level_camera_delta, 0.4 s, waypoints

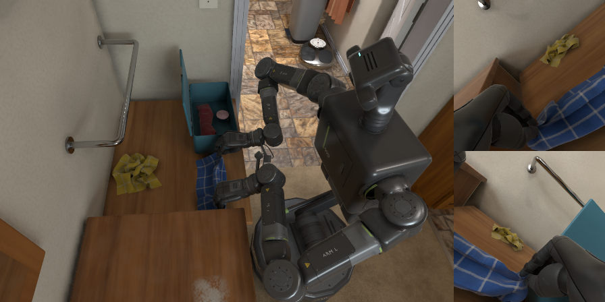R 4 943 693, -57 82 0, -82 -57 -3, 0, tips 9 47 123, 21 51 126, 4 52 127, -12 47 122, -28 49 109. L 12 942 494, -26 97 -3, 96 26 5, 0, tips 14 -39 125, 17 -53 126, 2 -48 126, -13 -47 121, -28 -49 109. Base. Camera 1021, 3 80 60, 100 -3 0

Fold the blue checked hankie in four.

R522521502500500498500t509523489i498486493m501489494r500500500l501500500 L521521501500500497501t504472488i502516493m502508495r500500500l500500500 B500500500
